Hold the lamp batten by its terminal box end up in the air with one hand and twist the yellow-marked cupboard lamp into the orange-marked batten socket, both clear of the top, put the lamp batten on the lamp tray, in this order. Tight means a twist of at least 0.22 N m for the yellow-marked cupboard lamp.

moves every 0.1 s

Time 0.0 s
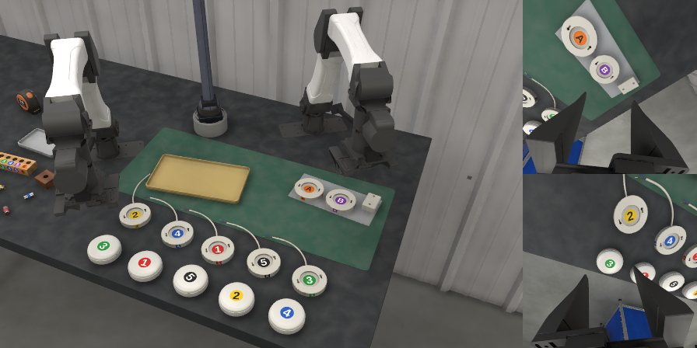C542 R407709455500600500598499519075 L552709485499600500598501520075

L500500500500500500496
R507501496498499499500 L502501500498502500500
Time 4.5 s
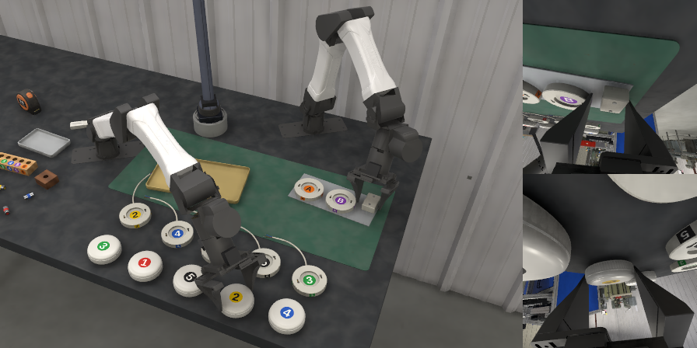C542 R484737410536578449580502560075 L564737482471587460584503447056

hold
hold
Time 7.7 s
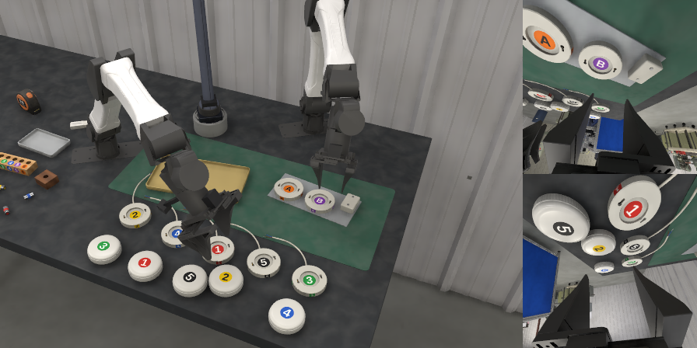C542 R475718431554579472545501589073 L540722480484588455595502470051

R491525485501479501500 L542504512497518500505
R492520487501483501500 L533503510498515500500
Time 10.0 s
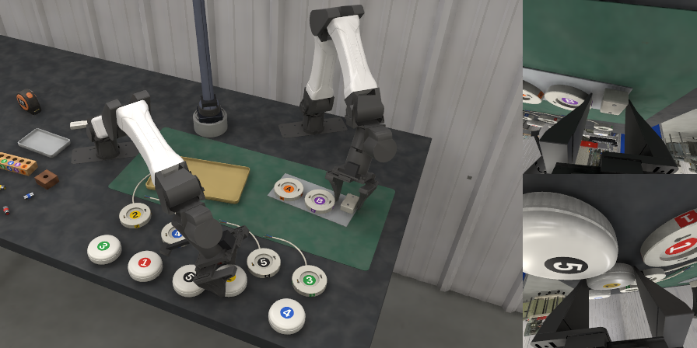C542 R480738424554583490521498598075 L551738483470588462584505446056

R504498499501500499500 L500499494
R504497499 L500498494
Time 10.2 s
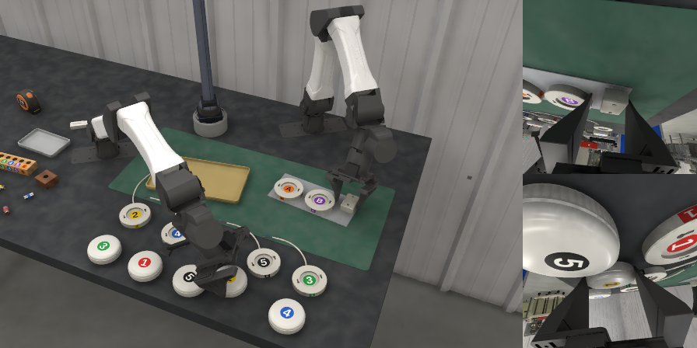C542 R480738424554583490521498598075 L551737483470588463584506446057

hold
hold
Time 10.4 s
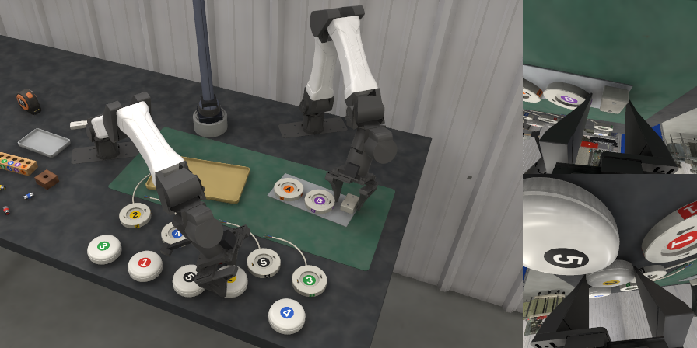C542 R481737423555583490521498598075 L551737482470588463584505445056

hold
R501502501501500499486 L501500498500500500465
hold
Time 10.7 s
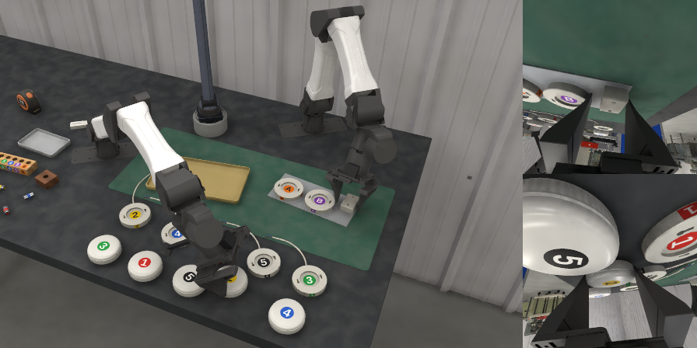C542 R481737423555583490521498598075 L551737482470588463584505446056

L500500499
hold
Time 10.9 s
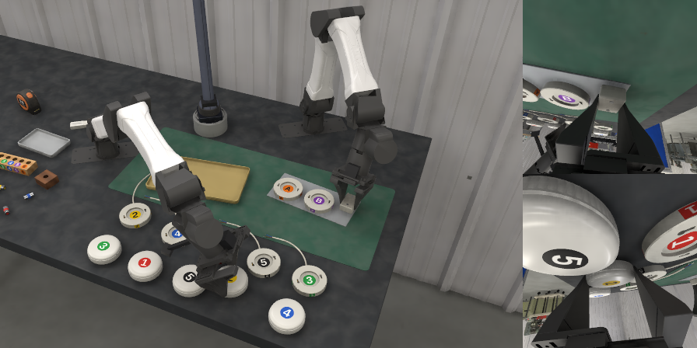C542 R481737423556583490521498598074 L551737481470588463584505445034

R500496504 L498495500500499500500
R498487507 L497485500
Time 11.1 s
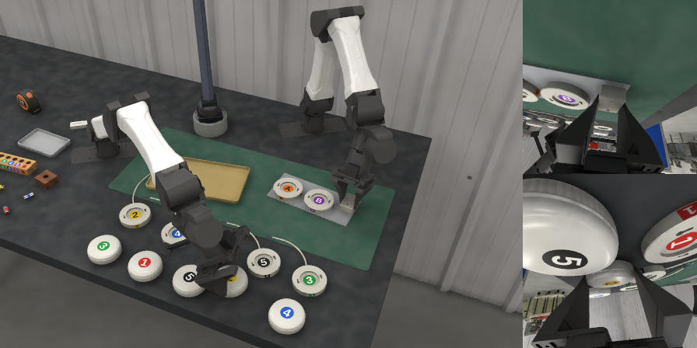C542 R481737424555583490521498598074 L551736481471588463584505446033

R495476513501498500500 L488475501500496500500
R493466521501495500500 L473470502500491500500
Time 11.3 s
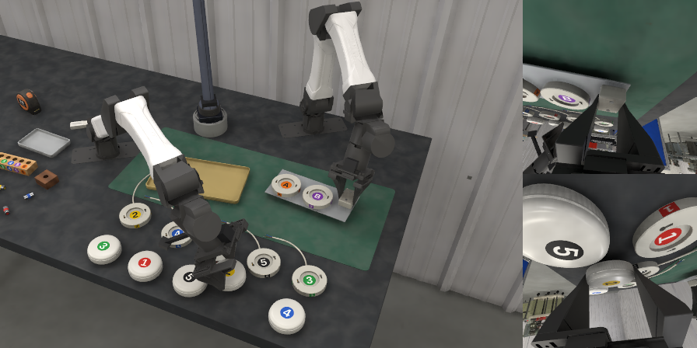C542 R480733425555583490521497598074 L550733481472588462584504446033

R492461530501492499500 L458470504501486500500
R491460538501490499500 L448472504501482500500
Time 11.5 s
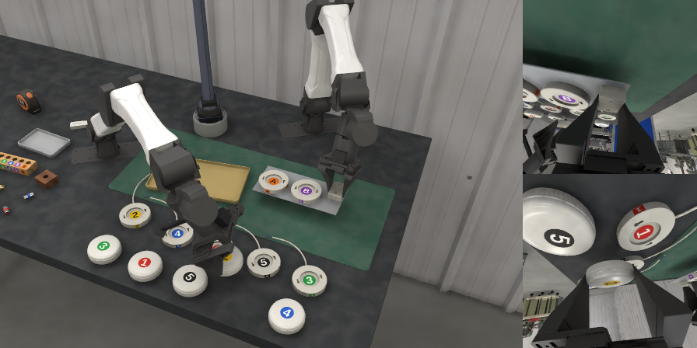C542 R478724432556582493515498599074 L541726482477589460590503456033

R490463544501488500500 L443477506501480500500
R489464547502486500500 L440481508501479500500
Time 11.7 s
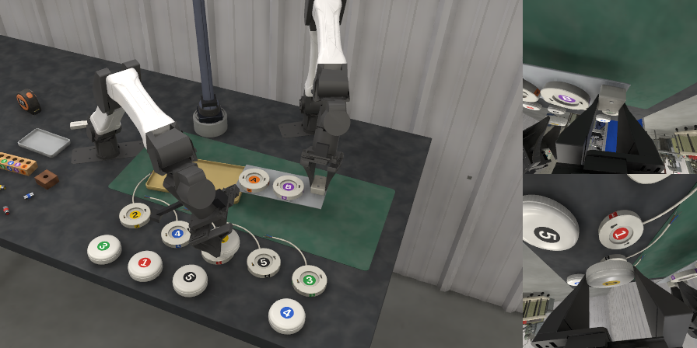C542 R476718439557582498507497600074 L530722483483589458594503467033

R488466550502485500500 L439486509501478500500
R487471552501484499500 L439490507501478500500
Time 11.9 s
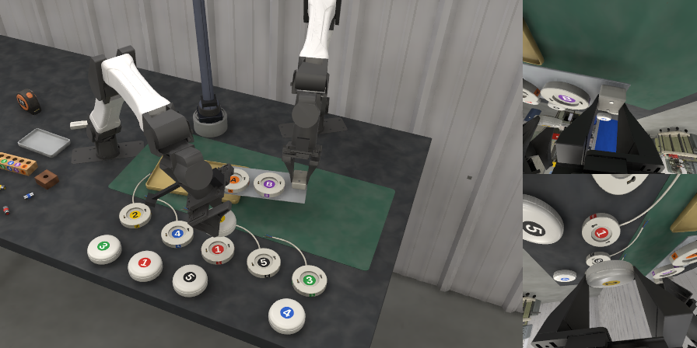C542 R474712448557582504498497600074 L519720485489590457598502481033

R486478554501484499500 L446493505500481500500
R486483556501483499500 L458495502500485500500
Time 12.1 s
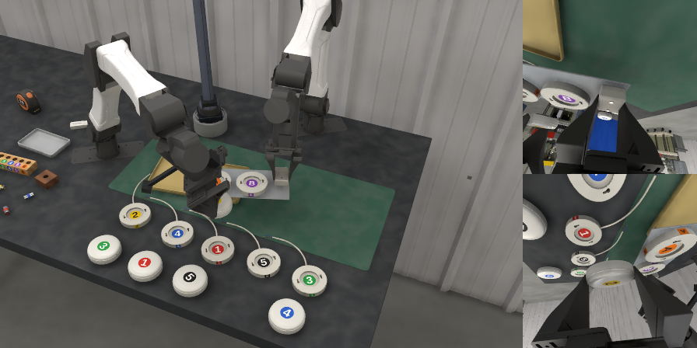C542 R471708458556582510487497599074 L510719486495590456600502492033

R488488554501484499500 L473497501500490501500
R490493548501485500500
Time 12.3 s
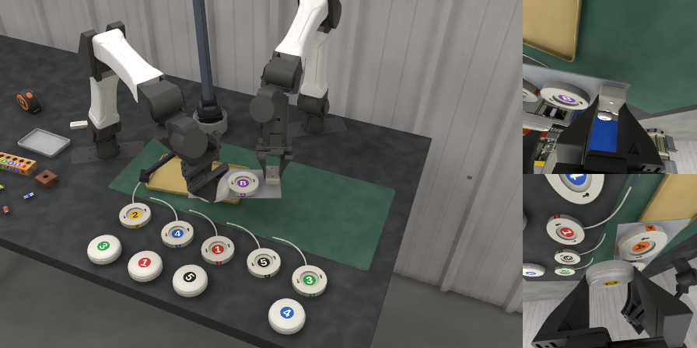C542 R469706468555582516477496597074 L506719486497590457600502497033

R492498538501488500500
R495501526501492499500
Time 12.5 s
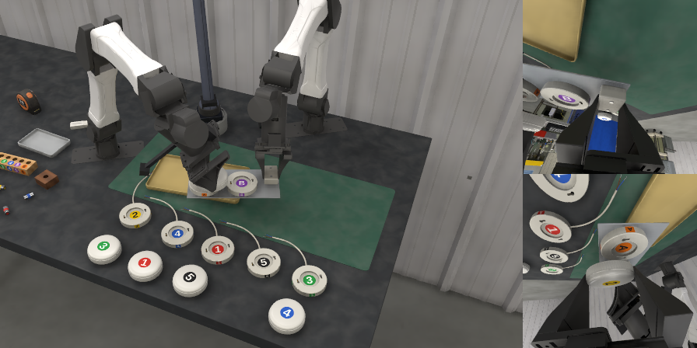C542 R467707474553582520470495595074 L505719487497590457600502497033

R498502516
R500500507500498499500
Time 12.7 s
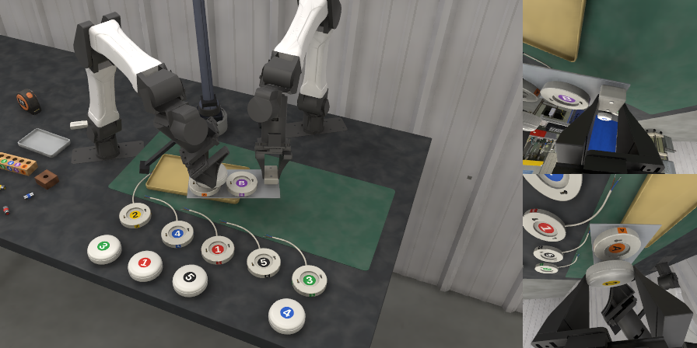C542 R467707477553582522469495595074 L505719487497590457600502497033

hold
hold
R495501504500501500500
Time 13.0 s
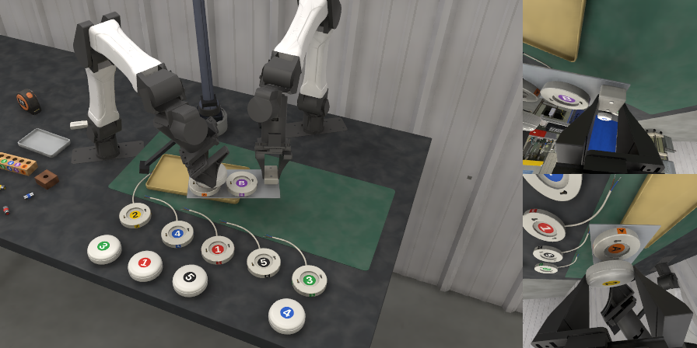C542 R467707477553582522468495595074 L505719487497590457600502497033

R490503506499503501500
R488505508499504502500
